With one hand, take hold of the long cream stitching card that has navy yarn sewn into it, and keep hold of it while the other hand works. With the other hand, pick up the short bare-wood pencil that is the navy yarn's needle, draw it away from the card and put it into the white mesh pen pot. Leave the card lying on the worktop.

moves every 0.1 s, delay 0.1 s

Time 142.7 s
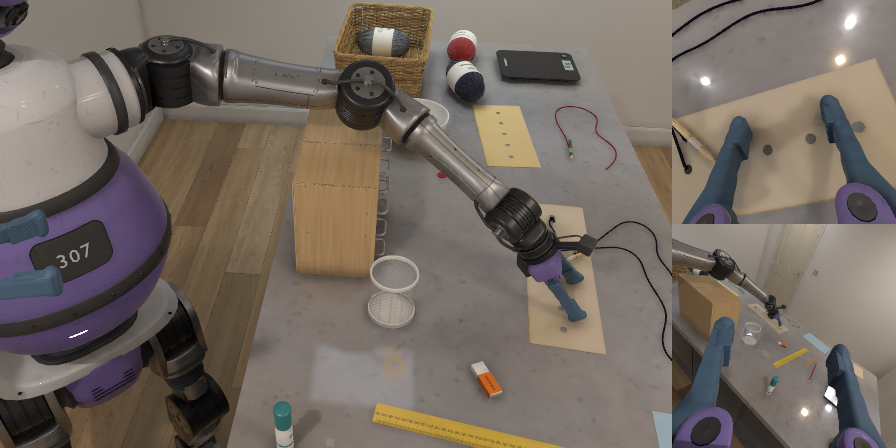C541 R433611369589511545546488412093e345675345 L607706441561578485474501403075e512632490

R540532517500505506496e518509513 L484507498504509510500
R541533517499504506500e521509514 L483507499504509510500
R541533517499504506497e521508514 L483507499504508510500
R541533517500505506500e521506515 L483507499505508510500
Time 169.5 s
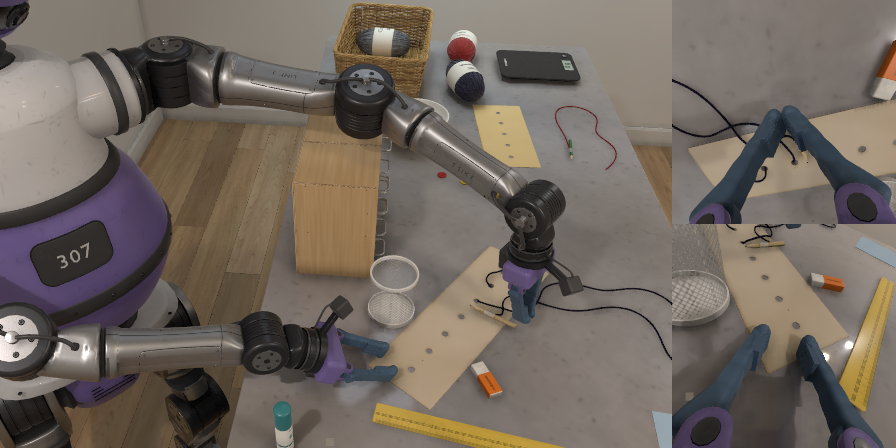C541 R522706405586547520522500403031e397662380 L579700424510599490433500426000e512629478

hold
hold
hold
hold
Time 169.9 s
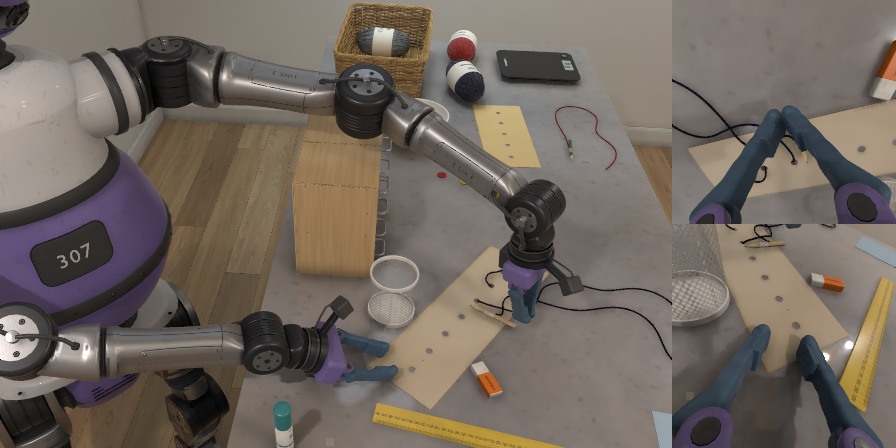C541 R522706405586547520522500403031e397662380 L579700424510599490433500426000e512629478

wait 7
R500508500500500502500 L500501500499499499514
R500513499499500503500 L500502500499498499515
R499514499 L501504500499498499500
L501506499499499498509
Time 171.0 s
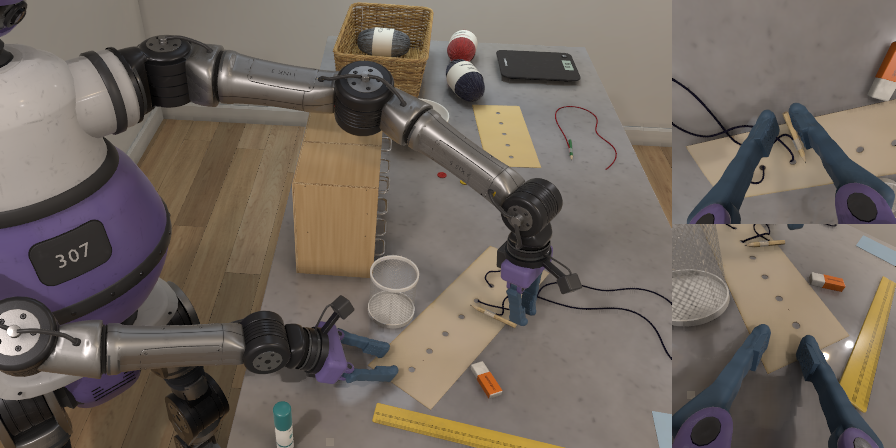C541 R522706405586547520523500403031e398661381 L579700424512599489435500424015e512629479

L502506500498499498500
R499513499500500502496 L502504500498498499507
L502504500499498499500
L501504500499498499500
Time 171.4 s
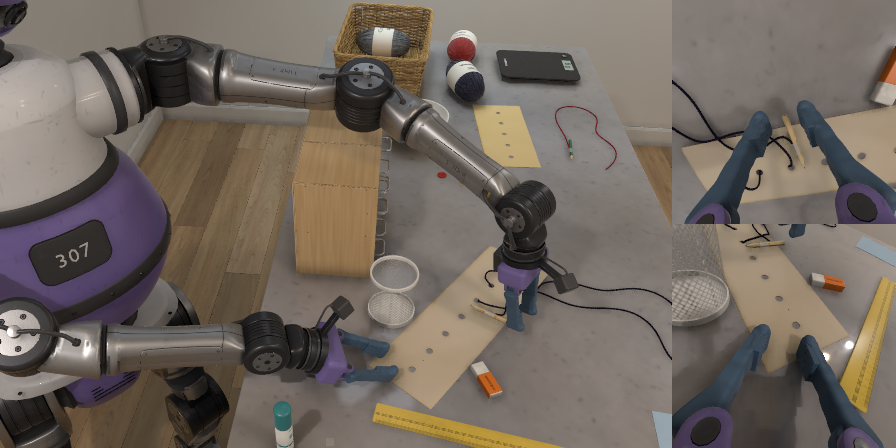C541 R522706405586547520523500403028e398662381 L579701424515598487437500423030e512629482

L501504500
hold
L502502499500500500500
hold
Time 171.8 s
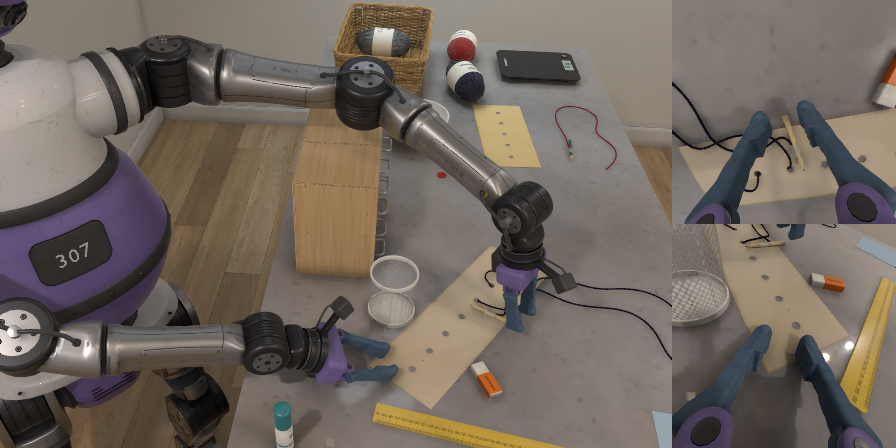C541 R522706406586547520523500403028e398662381 L579701424516598487437500422030e512629483

hold
hold
hold
hold
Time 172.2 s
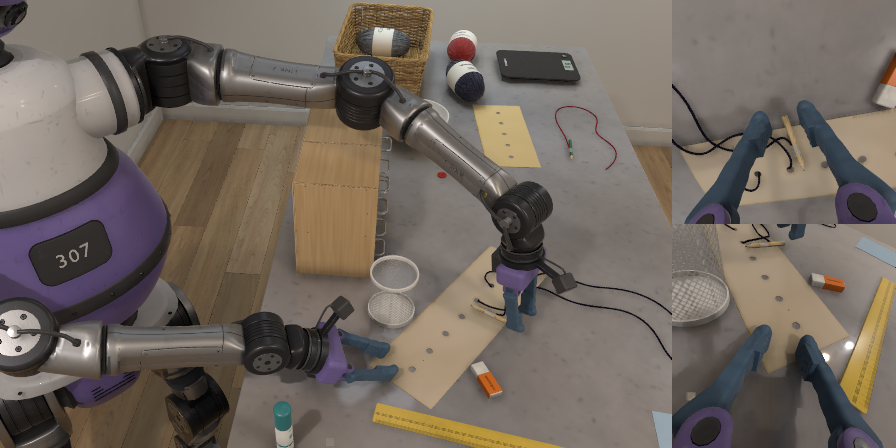C541 R522706406586547520523500403028e398662381 L579701424516598487437500422030e512629483

hold
hold
hold
hold
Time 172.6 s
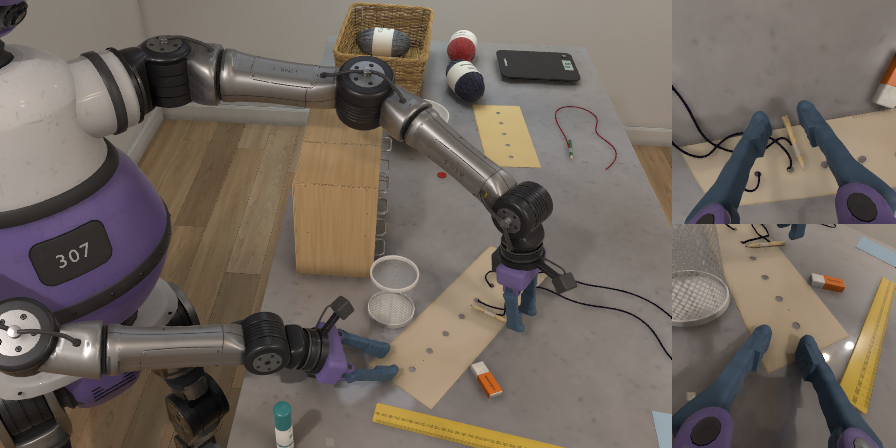C541 R522706406586546520523500403028e398662381 L579701424516598487437500422030e512629483

hold
hold
hold
L496506504501496502488
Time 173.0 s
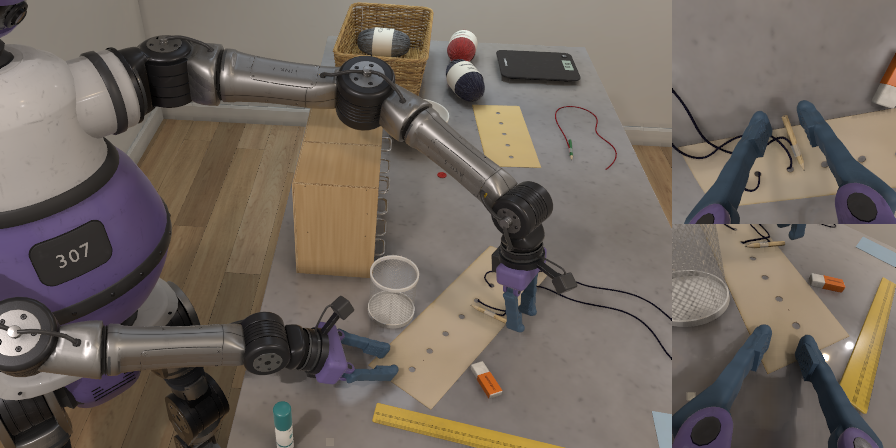C541 R522706406586546520523500403028e398662381 L579701424516598487437500422030e512629483

L492511508502492503500
L494514507
L498514503501498501500
L501510501
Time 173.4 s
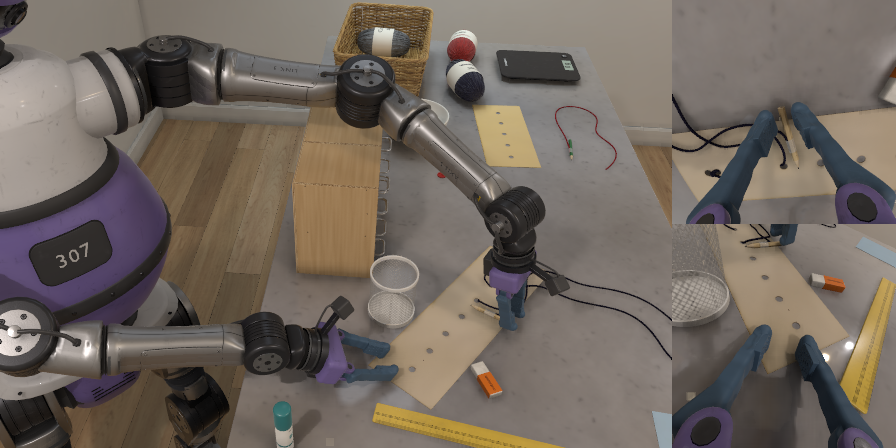C541 R522706406586546520523500403028e398662381 L576706427515598490443500418018e512630485

hold
hold
L501502499500501500489
hold
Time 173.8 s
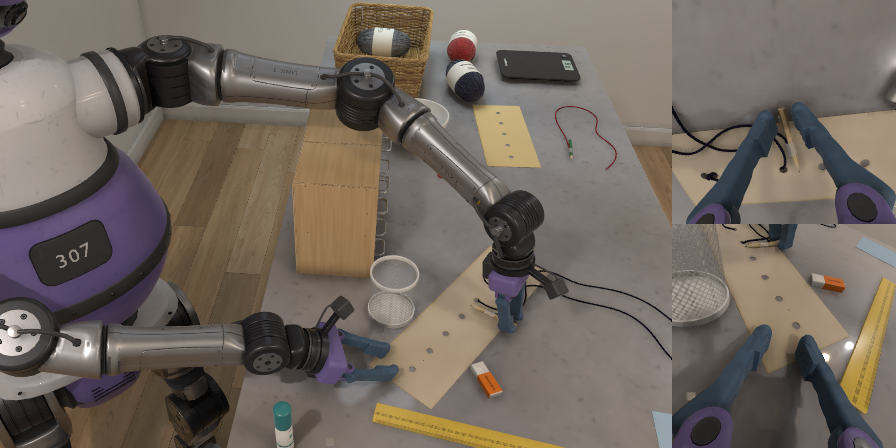C541 R522706406586546520523500403028e398662381 L576707427515598490443500418018e512630485

hold
hold
L502501500
L505501498
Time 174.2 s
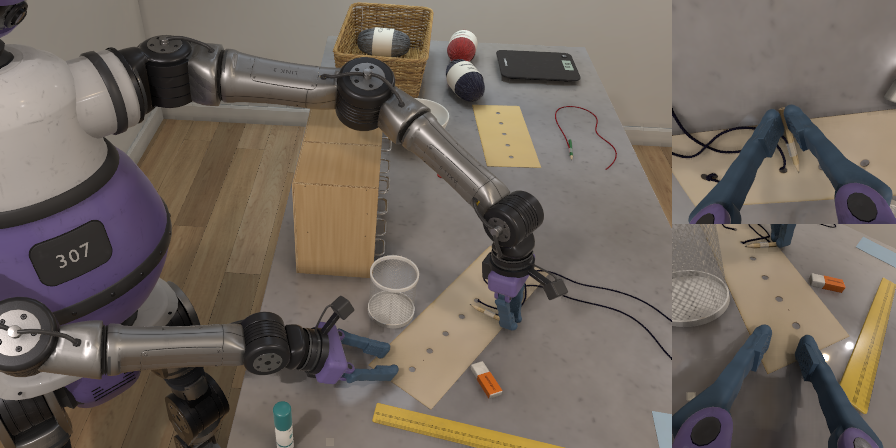C541 R522706406586546520523500403028e398662381 L576707427515598490443500418004e512630485

L508502495499499499500
L508503494498500498500
L508502495499500498514
L506502497
